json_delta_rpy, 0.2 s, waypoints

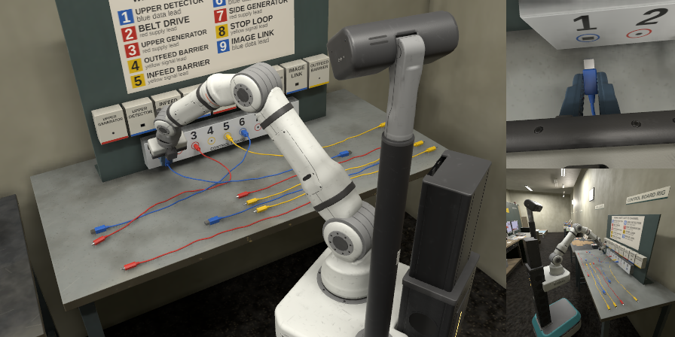R 755 -76 75, 44 -23 -87, -45 -89 0, 15. Base. Camera -336 871 936, 52 -66 -54, -81 -59 -6

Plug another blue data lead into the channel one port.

{"arm": {"position": {"x": 1.6, "y": -0.9, "z": -0.6}, "rotation": {"roll": 0.0, "pitch": -0.2, "yaw": 0.1}, "grip": 0.00}, "base": {"forward": -0.1, "left": 0.0, "turn_left": 0.0}}
